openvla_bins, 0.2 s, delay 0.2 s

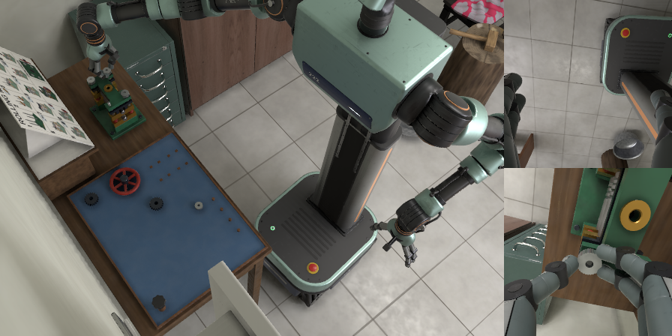R -474 -323 1806, -1 46 89, -57 73 -39, 17, tips 0 -18 146, 12 16 146, -12 16 146. L 431 235 1703, -2 46 89, -68 -66 32, 126, tips 0 75 145, 12 -74 147, -12 -74 147. Base. Camera 2446, 2 -46 -89

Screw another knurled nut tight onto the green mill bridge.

128 128 128 126 168 205 4 128 128 128 128 128 128 128 128 128 128 128 128 128 128 128 255 128 128 128 128 128 128 128 128 128 128 128 128
